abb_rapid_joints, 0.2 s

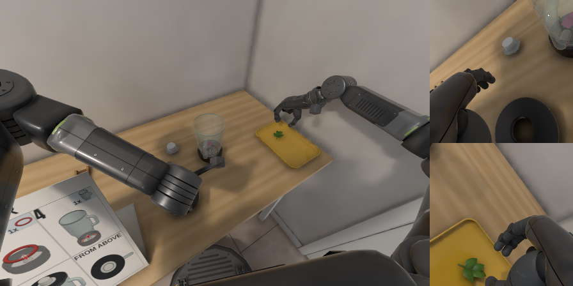R joints 68 67 -68 84 95 -55 -30, 528 -390 87, 5 -5 -100, 77 64 0, 37, tips 15 21 124, 24 73 125, 7 73 125, -10 41 66, -21 39 60. L joints 101 14 -112 135 63 -100 147, 309 58 81, 0 0 -100, -91 -42 0, 96, tips 15 28 113, 21 -122 114, 4 -122 115, -13 -122 111, -28 -117 92. Torso joints 354. Base. Head -10 49. Camera 73 -16 543, 64 -11 -76, -17 -99 0
T_ROB_R: MoveAbsJ [68.1,66.7,-68.3,83.8,95.1,-55.1,-30.0], vmax, fine, tool0;
T_ROB_R: g_MoveTo 36.6;
T_ROB_R: Set_thumb [15.3,20.9,123.9];
T_ROB_R: Set_index [23.5,72.5,125.2];
T_ROB_R: Set_middle [6.7,72.6,125.5];
T_ROB_R: Set_ring [-9.7,40.6,65.9];
T_ROB_R: Set_little [-20.9,39.3,59.9];
T_ROB_L: MoveAbsJ [100.8,13.7,-112.1,134.8,62.8,-100.3,147.4], vmax, fine, tool0;
T_ROB_L: g_MoveTo 96.0;
T_ROB_L: Set_thumb [15.3,28.4,113.2];
T_ROB_L: Set_index [20.9,-121.7,114.0];
T_ROB_L: Set_middle [3.5,-122.0,115.3];
T_ROB_L: Set_ring [-12.7,-122.3,111.4];
T_ROB_L: Set_little [-28.2,-117.4,92.0];
Set_torso [354.3];
Set_base [0.0,0.0,0.0];
Set_head [-9.7,48.7];

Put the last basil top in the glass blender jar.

T_ROB_R: MoveAbsJ [67.9,66.6,-68.3,83.5,95.2,-55.0,-30.5], vmax, fine, tool0;
T_ROB_R: g_MoveTo 39.8;
T_ROB_R: Set_thumb [15.4,17.9,123.9];
T_ROB_R: Set_index [23.5,75.6,125.2];
T_ROB_R: Set_middle [6.7,75.6,125.5];
T_ROB_R: Set_ring [-9.7,40.6,66.1];
T_ROB_R: Set_little [-20.7,39.3,59.9];
T_ROB_L: MoveAbsJ [100.8,13.7,-112.1,134.7,62.8,-100.3,147.4], vmax, fine, tool0;
T_ROB_L: g_MoveTo 95.5;
T_ROB_L: Set_thumb [15.2,29.0,113.4];
T_ROB_L: Set_ring [-12.3,-121.4,112.0];
T_ROB_L: Set_little [-28.4,-118.2,92.1];
Set_base [-0.1,-0.1,0.0];
